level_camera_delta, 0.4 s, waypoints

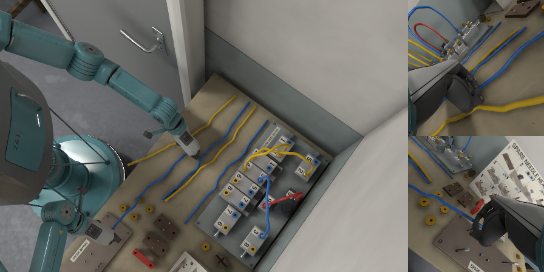R -312 1328 43, 0 100 0, 83 0 -56, 0, tips 17 42 105, 19 58 108, 6 45 63. L -67 1406 320, 1 100 -1, -74 1 68, 0, tips 18 -36 106, 20 -46 104, 6 -45 65. Base. Camera 1406, -1 97 26, 100 1 0

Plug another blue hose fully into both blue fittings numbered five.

R501500500500500500500t505525479i506474479m500500500 L498502503501500501500t502484492i502509495m500500499 B500500500
